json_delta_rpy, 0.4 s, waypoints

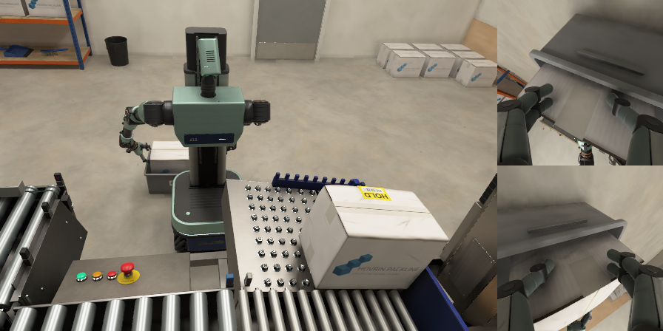R -425 -374 229, -41 46 -79, -90 -7 43, 79, tips 0 -48 145, 12 47 147, -12 49 147. L -426 0 219, -36 -69 -63, 91 -11 -40, 79, tips 0 48 145, 12 -48 146, -12 -49 146. Camera 1452 -63 1613, -77 15 -62, 14 99 7

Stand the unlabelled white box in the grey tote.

{"right": {"position": {"x": -0.9, "y": 1.5, "z": 0.9}, "rotation": {"roll": 1.4, "pitch": 0.1, "yaw": -0.3}, "grip": 0.67, "thumb": {"thumb_x": 0.0, "thumb_y": -3.6, "thumb_z": 1.1}, "index": {"index_x": 0.0, "index_y": 3.0, "index_z": 0.0}, "middle": {"middle_x": 0.0, "middle_y": -1.1, "middle_z": 1.0}}, "left": {"position": {"x": 1.1, "y": -1.3, "z": 3.6}, "rotation": {"roll": -1.0, "pitch": 0.3, "yaw": 0.0}, "grip": 0.65, "thumb": {"thumb_x": 0.0, "thumb_y": 3.5, "thumb_z": 1.0}, "index": {"index_x": 0.0, "index_y": -3.0, "index_z": 0.0}, "middle": {"middle_x": 0.0, "middle_y": 4.5, "middle_z": 1.0}}}
